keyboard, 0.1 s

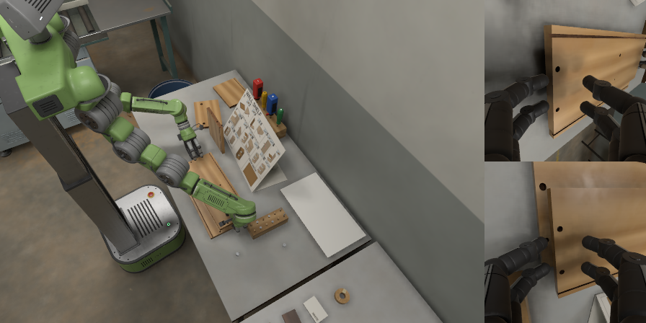R -37 1343 631, -19 93 33, -47 -38 80, 40, tips 18 -28 147, 18 28 147, -18 28 147, -18 -28 146. L -232 1334 970, 34 74 -58, 38 -67 -64, 39, tips 18 28 147, 18 -28 147, -18 -28 146, -18 28 147. Base. Camera 1389, 0 82 57, 100 0 0

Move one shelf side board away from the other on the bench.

R> a1 f1 w2 L> s1
